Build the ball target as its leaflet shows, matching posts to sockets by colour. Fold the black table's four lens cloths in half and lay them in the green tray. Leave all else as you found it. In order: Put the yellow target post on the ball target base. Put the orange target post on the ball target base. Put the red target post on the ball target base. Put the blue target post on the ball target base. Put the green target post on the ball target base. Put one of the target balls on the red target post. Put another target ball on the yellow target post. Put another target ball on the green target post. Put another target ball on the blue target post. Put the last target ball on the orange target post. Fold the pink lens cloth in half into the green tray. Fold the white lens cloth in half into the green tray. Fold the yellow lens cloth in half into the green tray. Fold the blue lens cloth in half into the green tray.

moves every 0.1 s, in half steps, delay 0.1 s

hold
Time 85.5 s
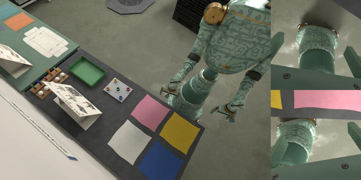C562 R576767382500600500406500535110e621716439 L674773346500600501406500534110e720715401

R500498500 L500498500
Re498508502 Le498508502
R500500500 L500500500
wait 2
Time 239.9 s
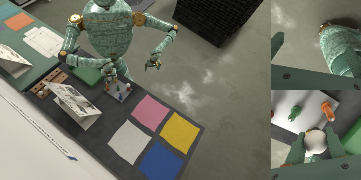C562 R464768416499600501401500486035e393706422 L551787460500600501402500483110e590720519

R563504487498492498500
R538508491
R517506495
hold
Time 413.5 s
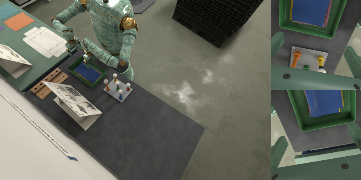C562 R381758480500600500442500419110e339724535 L423758450500600500558500581110e486723422

R504498501 B492514500
B490518500
B488522500
B486525500
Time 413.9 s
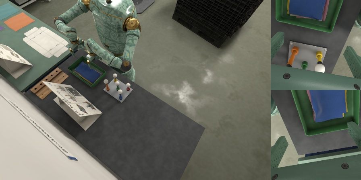C562 R388757479500600500442500419110e345724534 L430758449500600500558500581110e492723421

B484529500
B483532500
B481535500
B479538501
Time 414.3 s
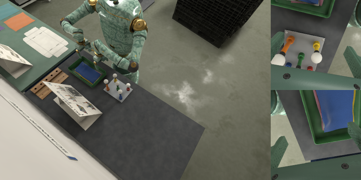C562 R404757476500600500442500419110e362724531 L446758447500600500558500581110e509723419

B478541501
B477543500
B475545500
B474547500
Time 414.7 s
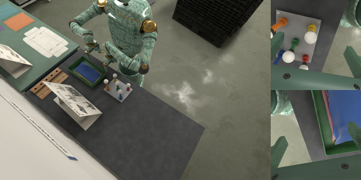C562 R425758473500600500442500419110e382724528 L466758443500600500558500581110e530723415

B474548500
B474549500
B473549500
B473549500
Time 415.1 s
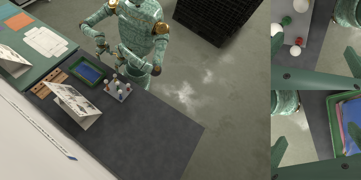C562 R445757470500600500442500419110e399724525 L486758440500600500558500581110e547723413

B473549501
B473549501
B474548500
B475547500
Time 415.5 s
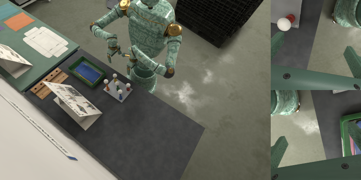C562 R471757466500600500442500418110e428724520 L512758436500600500558500581110e576723408

B475545500
B476543500
B478541500
B479538500
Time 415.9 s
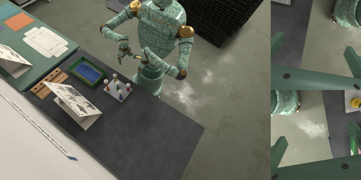C562 R492757462500600500442500418110e449724517 L533758433500600500558500581110e596723405

B480536501
B482533501
B484529500
B486526500
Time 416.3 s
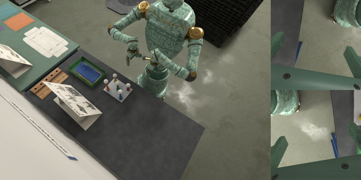C562 R506757460500600500442500418110e461724515 L547758430500600500558500581110e609723403

B488522500
B490518500
B492514500
B495511500
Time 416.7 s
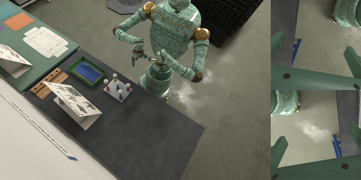C562 R516757458500600500442500418110e474724513 L558758429500600500558500581110e621723401

B497507500
hold
hold
hold
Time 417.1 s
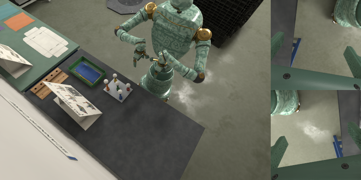C562 R518757458500600500442500418110e476724512 L560758428500600500558500581110e623723401

hold
hold
hold
hold
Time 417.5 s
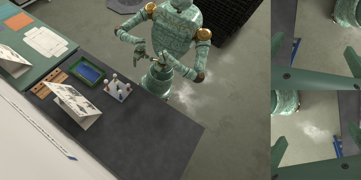C562 R518757458500600500442500418110e476724512 L560758428500600500558500581110e623723401

hold
hold
hold
hold
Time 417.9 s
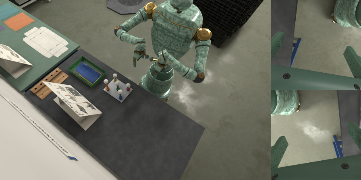C562 R518757458500600500442500418110e476724512 L560758428500600500558500581110e623723401

hold
hold
hold
hold
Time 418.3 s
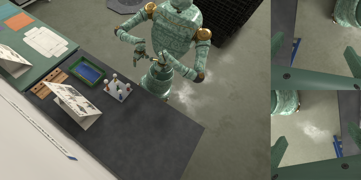C562 R518757458500600500442500418110e476724512 L560758428500600500558500581110e623723401

done
